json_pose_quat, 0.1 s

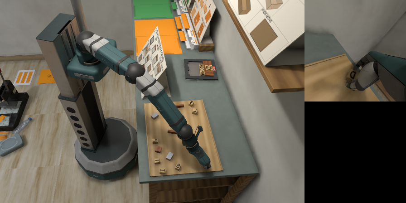R 769 -313 34, 16 18 -97, 72 -69 0, 26, tips 15 18 125, 15 75 125, 7 44 74. Base. Camera 641 -890 1172, -16 61 -77, 97 26 0
{"arm": {"position": [0.769, -0.313, 0.034], "rotation": [0.049, -0.912, -0.391, -0.111], "gripper": 0.026, "thumb": [0.015, 0.018, 0.125], "index": [0.015, 0.075, 0.125], "middle": [0.007, 0.044, 0.074]}, "base": [0.000, 0.000, 0.000]}

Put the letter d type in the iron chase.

{"arm": {"position": [0.769, -0.312, 0.029], "rotation": [0.047, -0.913, -0.390, -0.111]}}
